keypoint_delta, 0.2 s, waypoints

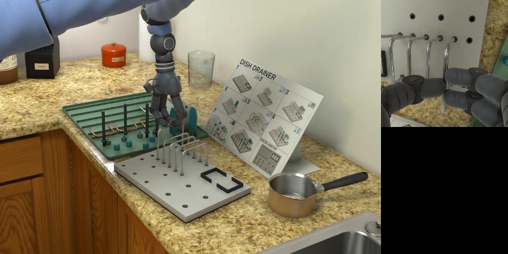R -32 712 1508, 12 98 -13, -64 18 75, 0, tips 0 -11 158, 15 10 160, -15 10 160. Base. Camera 839, 2 43 90, 100 -4 0

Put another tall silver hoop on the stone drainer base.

R500502501t500503498i500498499m500498499 B500500500
